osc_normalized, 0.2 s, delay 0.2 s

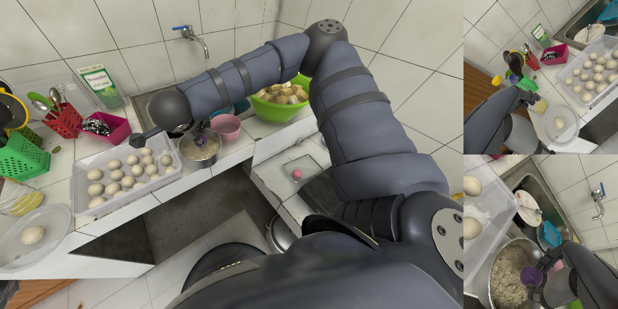R 475 -86 279, -1 -36 -93, 100 -3 0, 29, tips 21 26 125, 21 67 126, 4 73 125, -10 37 59, -21 38 54. L 321 351 423, 0 0 -100, -100 0 0, 96, tips 15 12 123, 21 -106 124, 4 -106 125, -13 -107 122, -28 -104 102. Head -24 52. Camera 119 -31 637, 56 -25 -79, -41 -91 0

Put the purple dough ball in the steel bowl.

[-0.002, -0.024, -0.106, -0.104, 0.003, -0.003, 0.42, 0.000, 0.000, 0.000, 0.000, 0.000, 0.000, 0.000, 0.000, 0.000, 0.000, 0.000, 0.000, 0.000, 0.000, 0.000, 0.000, 0.000, 0.000, 0.000, 0.000, 0.000, -1.00, 0.000, 0.000, 0.000, 0.000, 0.000, 0.000, 0.000, 0.000, 0.000, 0.000, 0.000, 0.000, 0.000, 0.000, 0.000, 0.000, 0.000]
